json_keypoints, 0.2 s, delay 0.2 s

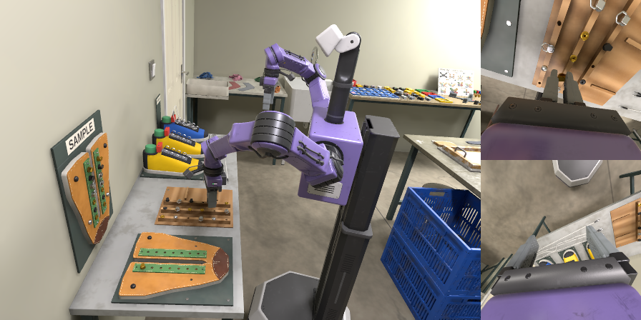R 325 -224 318, 0 0 -100, 0 100 0, 94. L 421 234 64, 0 -1 -100, 47 -88 1, 16. Base. Camera 140 1113 707, 19 -87 -45, -97 -25 8
{"right": {"points": [325.1, -224.4, 437.9, 325.1, -281.2, 317.9, 325.1, -167.2, 318.0]}, "left": {"points": [420.7, 235.1, 183.8, 429.4, 218.6, 63.9, 412.5, 250.2, 63.7]}, "base": [0.0, 0.0, 0.000]}

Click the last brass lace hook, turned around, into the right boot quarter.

{"right": {"points": [325.6, -223.9, 437.9, 325.6, -280.8, 317.9, 325.6, -166.8, 318.0]}, "left": {"points": [457.7, 315.7, 186.0, 467.6, 314.0, 66.0, 447.8, 316.7, 66.0]}}
